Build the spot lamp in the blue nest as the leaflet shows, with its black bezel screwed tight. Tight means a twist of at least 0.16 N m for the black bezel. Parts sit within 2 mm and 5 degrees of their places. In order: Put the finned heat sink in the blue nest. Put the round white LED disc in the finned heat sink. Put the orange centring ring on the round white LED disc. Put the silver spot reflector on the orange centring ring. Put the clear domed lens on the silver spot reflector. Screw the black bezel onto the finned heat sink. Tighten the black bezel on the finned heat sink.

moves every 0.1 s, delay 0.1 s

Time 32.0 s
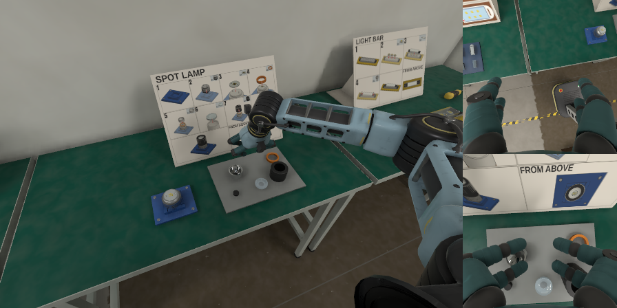C546 R519626378488592537595500531032t519476609i519524609m481524609r481475609e589566315 L387566246495591541598497518112t519566631i519434631m481434631r481566631e416529152 E477546

R545510524502506500500
R534516518501505500500
R523519512501504500500
R514518507
R507514503
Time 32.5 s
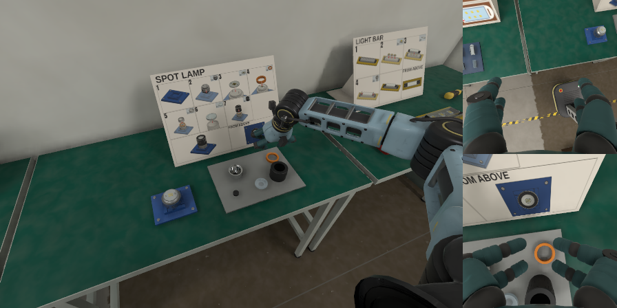C546 R534633387491592539597500524032t519476609i519524609m481524609r481475609e592567312 L387566246495591541598497518112t519566631i519434631m481434631r481566631e416529152 E477546

R503508500
R501505499
hold
hold
hold
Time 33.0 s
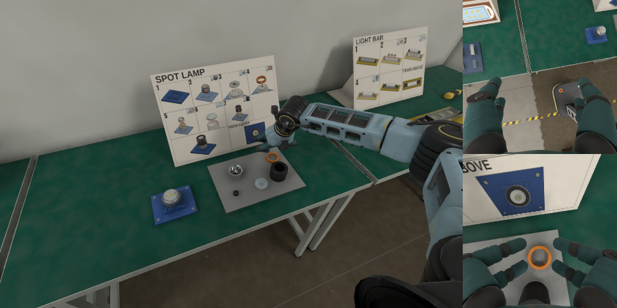C546 R535635388491592539597500524032t519476609i519524609m481524609r481475609e592568312 L387566246495591541598497518112t519566631i519434631m481434631r481566631e416529152 E477546

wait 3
R500498499
hold
hold
R500499499
hold
hold
R500504499t500497502i500503502m500502502r500498502
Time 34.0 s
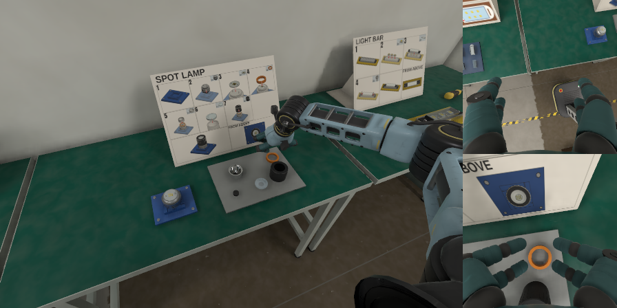C546 R535635388491592539597500524032t519476609i519524609m481524609r481475609e592568312 L387566246495591541598497518112t519566631i519434631m481434631r481566631e416529152 E477546

R500510499
R500515499
R500517499
R500514499m500501500
R501511499
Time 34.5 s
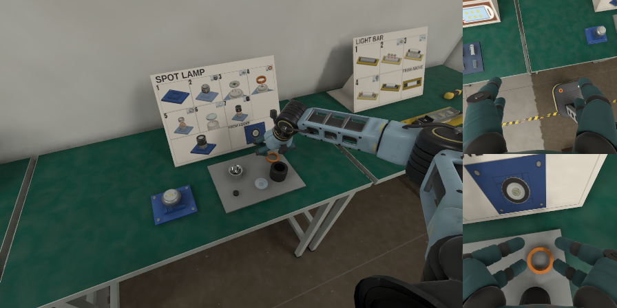C546 R534640388491592539597500524037t519473611i519527611m481526611r481473611e591569313 L387566246495591541598497518112t519566631i519434631m481434631r481566631e416529152 E477546

hold
R500503499
hold
hold
hold
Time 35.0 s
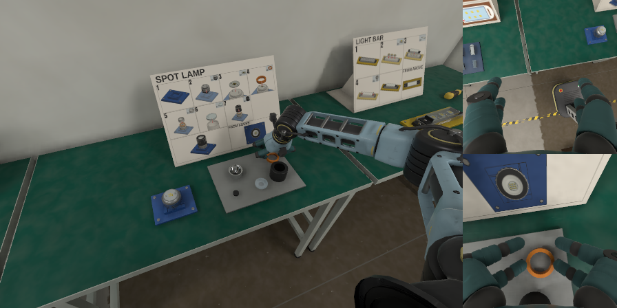C546 R534642388491592539597500524038t519473611i519527611m481527611r481473611e590570313 L387566246495591541598497518112t519566631i519434631m481434631r481566631e416529152 E477546

Rt500504498i500496498m500496498r500504498
R501500500t500501499i500498499m500498499r500501499
Rt500502499i500496499m500496499r500503499
Rt500503499i500497499m500497499r500503499
R500499499
R500497499t500505499i500495499m500497499
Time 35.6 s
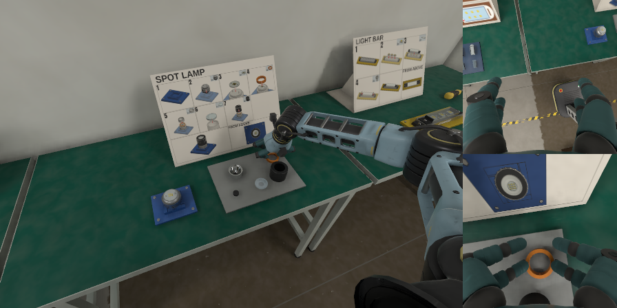C546 R535642388491592539597500524028t519478609i519523610m481524610r481476610e590570313 L387566246495591541598497518112t519566631i519434631m481434631r481566631e416529152 E477546

R500491499t500501499i500497498m500497498r500503498
R500482499t500501499i500497498m500495498r500504498
R497471497500498501500
R493462495500496500500
R486462490500495500500
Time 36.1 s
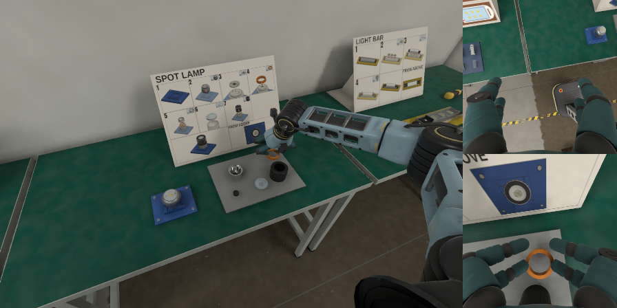C546 R534634387490591539597500525024t519479608i519519608m481523610r481476610e592568312 L387566246495591541598497518112t519566631i519434631m481434631r481566631e416529152 E477546

R479466486500495500500
R470475479500495500500
R462483474500494500500
R454491469500493500500e487498509
R448496466500493500500
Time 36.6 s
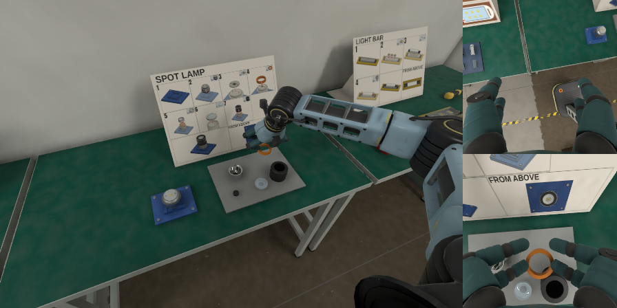C546 R521625379487591539594500533024t519479608i519519608m481523610r481476610e591566314 L387566246495591541598497518112t519566631i519434631m481434631r481566631e416529152 E477546

R443498463499492500500
R442499461499492500500
R442499461499492500500
R442499461500492501500
R442499461500492501500
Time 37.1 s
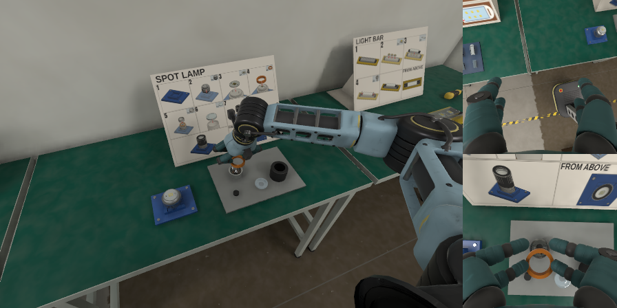C546 R498624363483592536590500543024t519479608i519519608m481523610r481476610e579567319 L387566246495591541598497518112t519566631i519434631m481434631r481566631e416529152 E477546

R442500461500492501500
R443500461500492500500
R444499462500492500500
R448499465500493501500
R452499468500494501500
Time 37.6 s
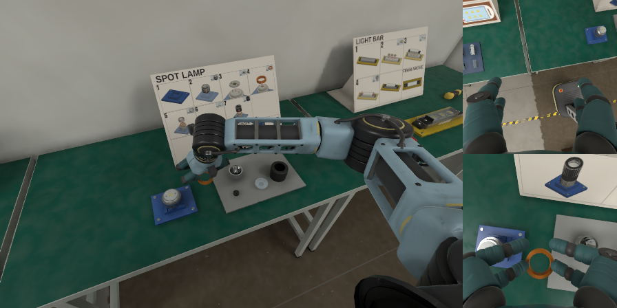C546 R473624347479592534585500553024t519479608i519519608m481523610r481476610e563570323 L387566246495591541598497519112t519566631i519434631m481434631r481566631e416529153 E477546

R459500472500494501500
R464501475500495501500
R471503479500496501500
R477504483500497500500
R485504489
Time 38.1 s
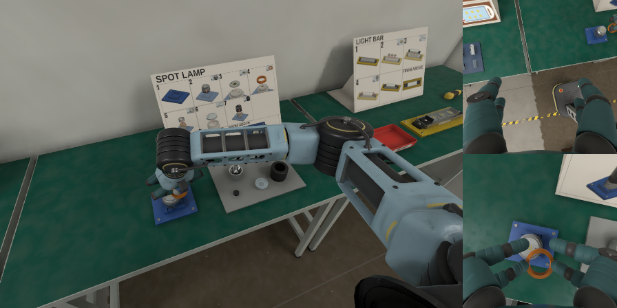C546 R459625337477592533581500558024t519479608i519519608m481523610r481476610e549572323 L387566246495591541598497519112t519566631i519434631m481434631r481566631e416529153 E477546

R491504493
R496503496500499501500
R499502498
R500501499
hold
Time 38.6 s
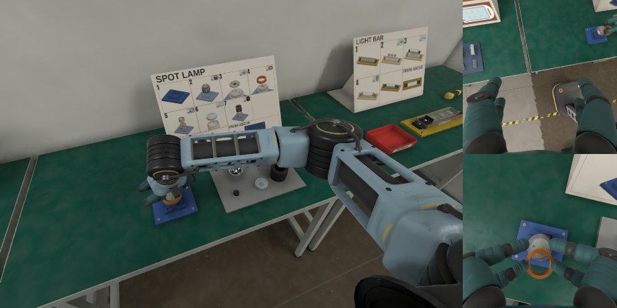C546 R457627336476591533581500559024t519479608i519519608m481523610r481476610e547573322 L387566246495591541598497518112t519566631i519434631m481434631r481566631e416529153 E477546

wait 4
R502499500
R503500500
hold
hold
R501499499
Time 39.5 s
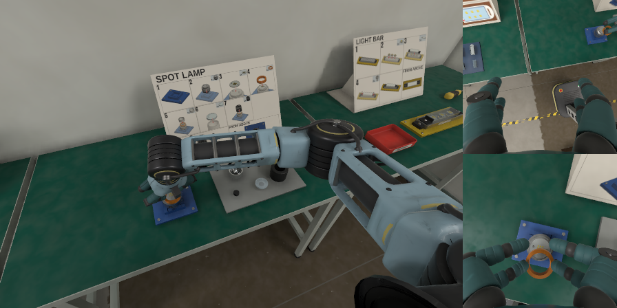C546 R458627336476591533581500559024t519479608i519519608m481523610r481476610e547573322 L387566246495591541598497518112t519566631i519434631m481434631r481566631e416529153 E477546

R501499499
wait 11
R499501502
R497503506
R495506509
R494508511501500501500
R495508509
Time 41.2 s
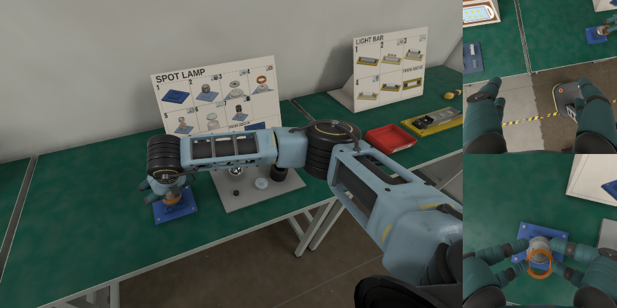C546 R456628338476592533581500559024t519479608i519519608m481523610r481476610e546573322 L387566246495591541598497518112t519566631i519434631m481434631r481566631e416529153 E477546

R497507506
R499506503
hold
R501502500
hold
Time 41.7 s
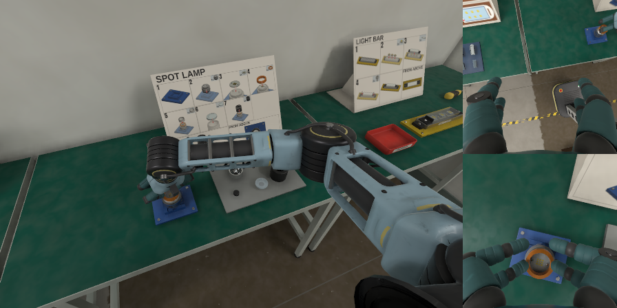C546 R455631341476591533581500559024t519479608i519519608m481523610r481476610e545574321 L387566246495591541598497518112t519566631i519434631m481434631r481566631e416529152 E477546

hold
hold
R501500499
hold
hold
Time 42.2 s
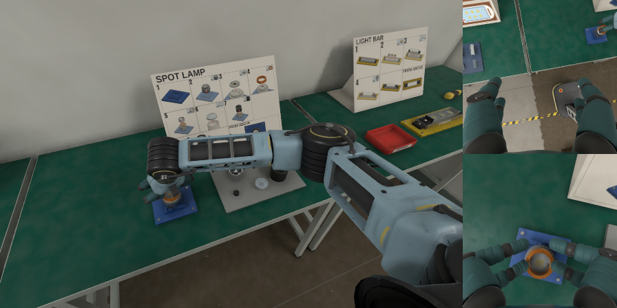C546 R455631341475591533581500559024t519479608i519519608m481523610r481476610e545574321 L387566246495591541598497518112t519566631i519434631m481434631r481566631e416529153 E477546

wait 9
R502499500t500499500i500501500m500497498r500503498
R502498500t500496502i500504502m500500499r500501500
R502497500t500494503i500507503m500503501r500498501
R501492499i500507503m500504501r500497501
R502487500r500497501
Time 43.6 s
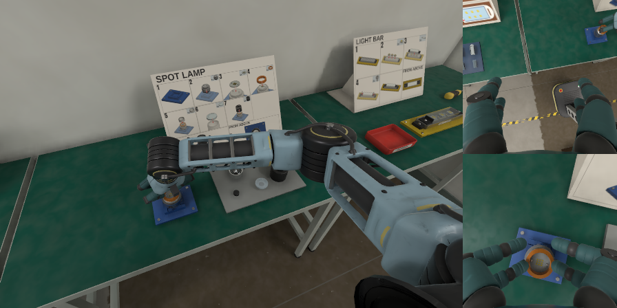C546 R455630341475591533581500559034t519474611i519525610m481525610r481475610e545574322 L387566246495591541598497518112t519566631i519434631m481434631r481566631e416529152 E477546

R507483503500501500500m500502501r500498501
R515483508
R528486516499502500500
R541489523499502500500
R551494528499503500500
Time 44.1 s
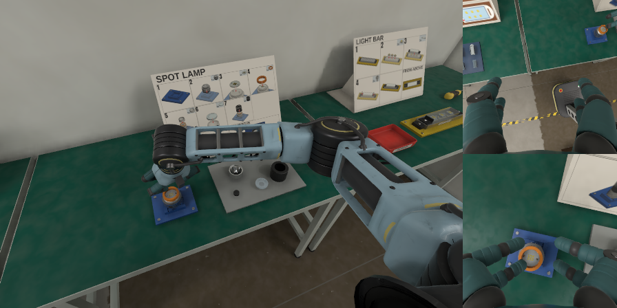C546 R462624345476591533582501558037t519473611i519527611m481527611r481473611e552571323 L387566246495591541598497518112t519566631i519434631m481434631r481566631e416529153 E477546

R556497531499503499500
R558499533499503499500
R558499533500503499500
R557500533500503499500
R554502530500503499500
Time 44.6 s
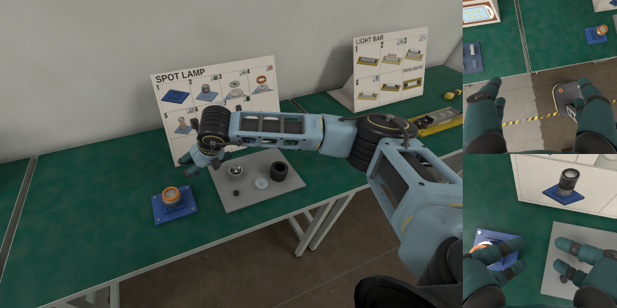C546 R484624358478592534584501554037t519473611i519527611m481527611r481473611e571569321 L387566246495591541598497518112t519566631i519434631m481434631r481566631e416529152 E477546

R547505527500503499500
R540509522500503499500
R530514517
R521517511
R513516506500501500500
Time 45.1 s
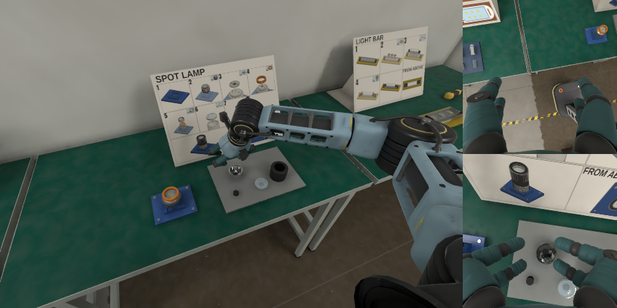C546 R499628368480592534586500551037t519473611i519527611m481527611r481473611e580569318 L387566246495591541598497518112t519566631i519434631m481434631r481566631e416529152 E477546

R507512503
R503508501
Re499498501
hold
R501500499
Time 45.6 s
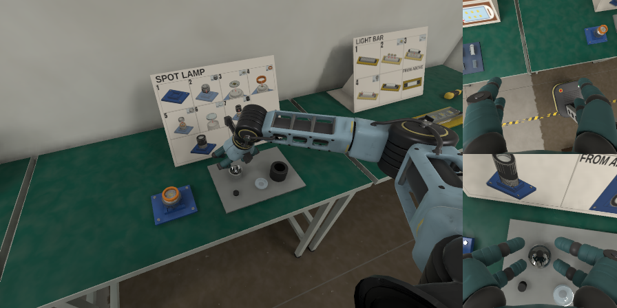C546 R501631369480592534586500551037t519473611i519527611m481527611r481473611e581569318 L387566246495591541598497518112t519566631i519434631m481434631r481566631e416529152 E477546

hold
hold
hold
R500504499t500499501i500501501m500501501r500499501
R500510499
R501516499
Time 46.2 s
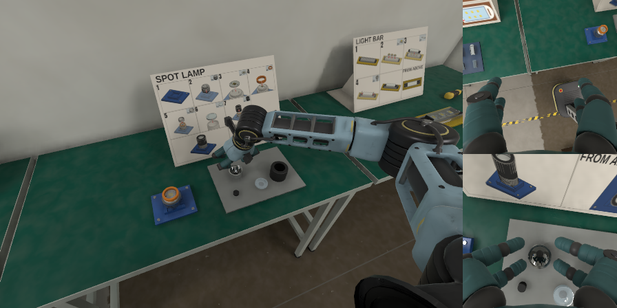C546 R501633369480592534586500551038t519473612i519527612m481527612r481473612e581570318 L387566246495591541598497518112t519566631i519434631m481434631r481566631e416529153 E477546

R501518499
R501515499
R501511500500500500500
hold
R500503499
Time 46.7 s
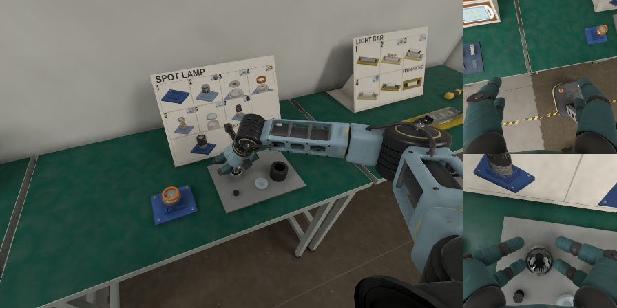C546 R501639369480592534586500551039t519472612i519528612m481528612r481472612e580572318 L387566246495591541598497518112t519566631i519434631m481434631r481566631e416529152 E477546

R500501499
hold
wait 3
Rt500509497i500491497m500491497r500509497
R501501499t500502499i500497499m500497499r500503499
Ri500497499m500497499r500503499
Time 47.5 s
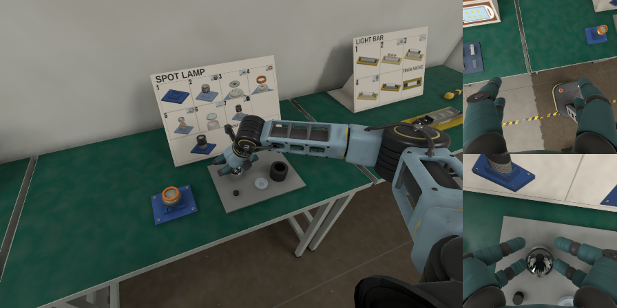C546 R501639369480592534586500551031t519476611i519523610m481524611r481476611e580572318 L387566246495591541598497518112t519566631i519434631m481434631r481566631e416529153 E477546

R501501499t500502498i500496497m500496497r500504497
R501500500t500503497
R501498500m500496497r500504497
R501490500i500499499
R500481499
R498470497500499500500
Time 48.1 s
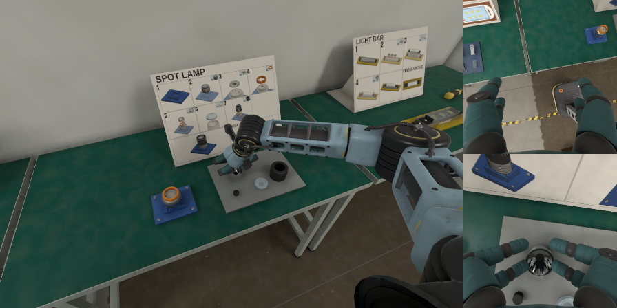C546 R501637369480592534586500551024t519479608i519520608m481524609r481476610e580571318 L387566246495591541598497518112t519566631i519434631m481434631r481566631e416529152 E477546

R496462495
R491460492500498500500
R486463489
R480470485500498500500
R475477481
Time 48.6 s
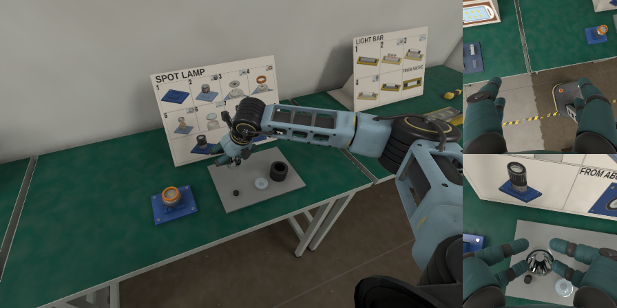C546 R498623366479592534585500552024t519479608i519520608m481523609r481476610e580567319 L387566246495591541598497518112t519566631i519434631m481434631r481566631e416529153 E477546

R469485476499498500500
R462492471499498500500
R454496465500497500500
R448498460500497500500
R448499459500497500500
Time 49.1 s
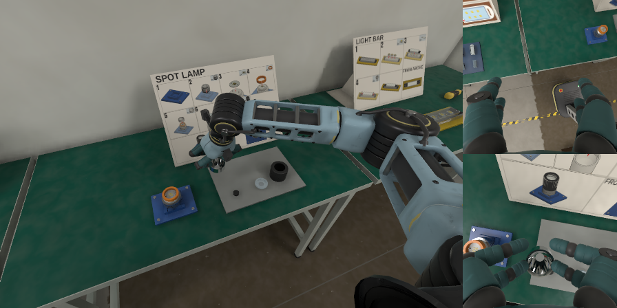C546 R483619355479592533584500555024t519479608i519520608m481523609r481476610e568567322 L387566246495591541598497518112t519566631i519434631m481434631r481566631e416529152 E477546

R450499461500497500500
R456500465
R462501469500498501500
R469503475500498501500
R476504480
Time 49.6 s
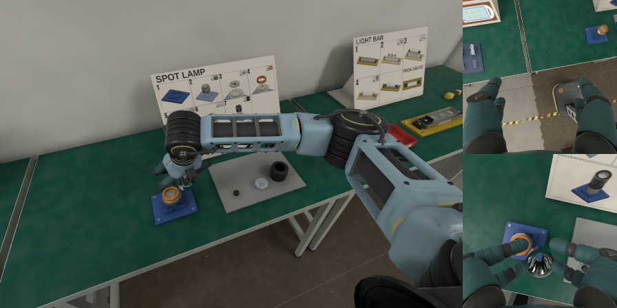C546 R463619340478592532582500558024t519479608i519520608m481523609r481476610e552569324 L387566246495591541598497519112t519566631i519434631m481434631r481566631e416529153 E477546

R483505486
R490505491
hold
R499502497
hold
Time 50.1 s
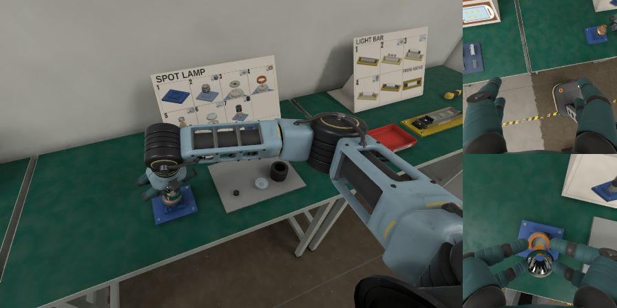C546 R458621336477592532581500558024t519479608i519520608m481523609r481476610e547570323 L387566246495591541598497518112t519566631i519434631m481434631r481566631e416529153 E477546

hold
hold
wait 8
R498503503498500499500
R496506507497500498500
R493511511495500496500
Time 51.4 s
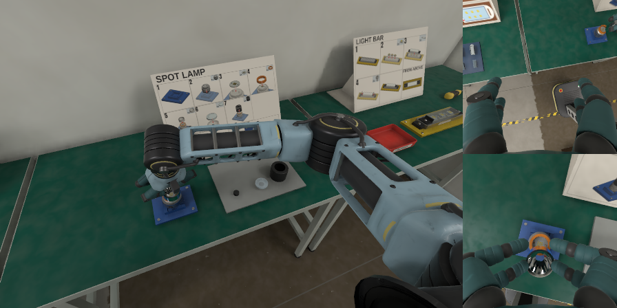C546 R458621336478592531581500559024t519479608i519520608m481523609r481476610e546570323 L387566246495591541598497518112t519566631i519434631m481434631r481566631e416529153 E477546

R492512513494500495500
R494512510495500496500
R497509506
R500506503
R501504501
